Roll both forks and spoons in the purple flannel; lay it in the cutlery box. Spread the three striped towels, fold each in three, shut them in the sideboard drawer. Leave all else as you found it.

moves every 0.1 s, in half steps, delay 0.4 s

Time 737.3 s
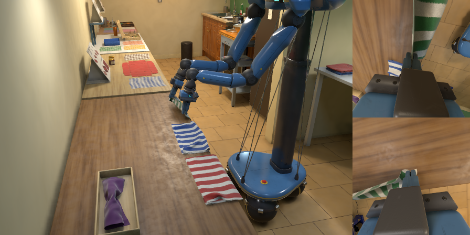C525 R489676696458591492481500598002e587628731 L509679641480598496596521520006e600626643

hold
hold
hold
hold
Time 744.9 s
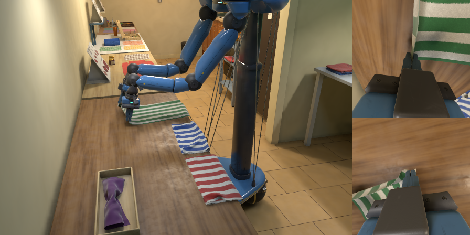C525 R410676679458591492480500598002e508628715 L430679623479598496596521520006e522626627

R480522500 L475516496
R483520500498502499500 L478514496
R487516498 L482512497
R491518498501500498500 L487510498500502500500
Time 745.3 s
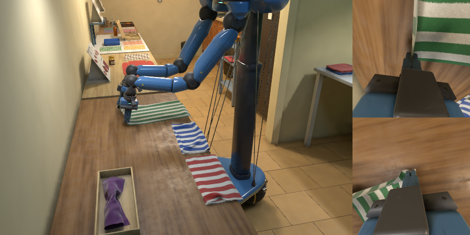C525 R406679679458591492480500598002e505626714 L426682622480598496596521519006e518623626

R494518501 L490508497
R493512502501500498500 L491508498
R496508502 L494506498
R497506500 L496504499
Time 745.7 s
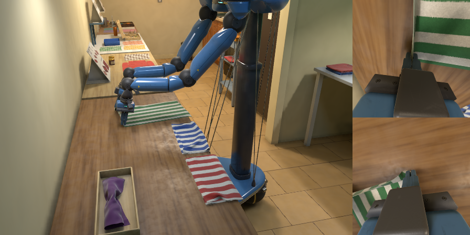C525 R403684678459591492481500598002e501623713 L422685622480598496596521519006e514619626

hold
hold
hold
hold
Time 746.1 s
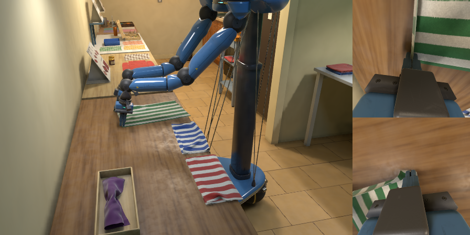C525 R402685678460591492480500598002e499622712 L421686621480598496596521519006e512618626

hold
hold
hold
hold
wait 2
